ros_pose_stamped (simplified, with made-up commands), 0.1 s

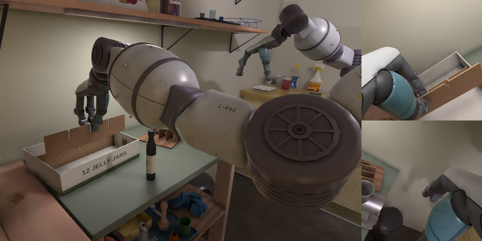R 697 -59 273, 0 0 -100, 100 0 0, 119, tips 21 -14 152, 30 130 154, 6 130 155. L 820 609 143, 8 4 -100, -97 -22 -9, 0, tips 22 -48 153, 29 -67 154, 6 -67 154. Base. Camera 160 853 408, 69 -64 -34, -66 -75 5
right_pose: {position: {x: 0.6974, y: -0.0591, z: 0.2729}, orientation: {x: -0.707, y: -0.707, z: 0.000, w: 0.000}}
right_gripper: {position: 0.1190}
right_thumb: {thumb_x: 0.0213, thumb_y: -0.0135, thumb_z: 0.1519}
right_index: {index_x: 0.0300, index_y: 0.1296, index_z: 0.1536}
right_middle: {middle_x: 0.0057, middle_y: 0.1302, middle_z: 0.1545}
left_pose: {position: {x: 0.8203, y: 0.6089, z: 0.1431}, orientation: {x: -0.782, y: 0.621, z: -0.020, w: 0.040}}
left_gripper: {position: 0.0000}
left_thumb: {thumb_x: 0.0216, thumb_y: -0.0484, thumb_z: 0.1525}
left_index: {index_x: 0.0293, index_y: -0.0667, index_z: 0.1543}
left_middle: {middle_x: 0.0059, middle_y: -0.0673, middle_z: 0.1541}
base: {forward: 0.0000, left: 0.0000, turn_left: 0.000}

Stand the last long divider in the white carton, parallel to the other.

right_pose: {position: {x: 0.6976, y: -0.0593, z: 0.2726}, orientation: {x: -0.707, y: -0.707, z: 0.000, w: 0.000}}
left_pose: {position: {x: 0.8233, y: 0.6082, z: 0.1323}, orientation: {x: -0.780, y: 0.624, z: -0.008, w: 0.054}}
left_thumb: {thumb_x: 0.0226, thumb_y: -0.0574, thumb_z: 0.1495}
left_index: {index_x: 0.0291, index_y: -0.0604, index_z: 0.1521}
left_middle: {middle_x: 0.0061, middle_y: -0.0643, middle_z: 0.1529}
base: {forward: 0.0002, left: 0.0002, turn_left: 0.000}
